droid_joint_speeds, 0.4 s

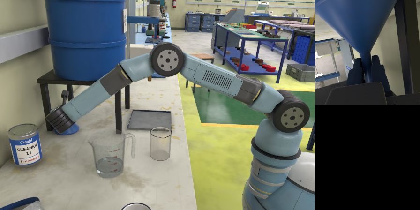R joints -1 63 8 63 -90 73 -57, 1072 -125 97, 31 -91 -29, 95 33 0, 17. Camera 636 909 586, 2 -92 -39, -100 -3 3

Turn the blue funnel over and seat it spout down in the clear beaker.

[0.08, -0.40, 0.18, 0.56, 0.22, 0.00, 0.37, 0.89]
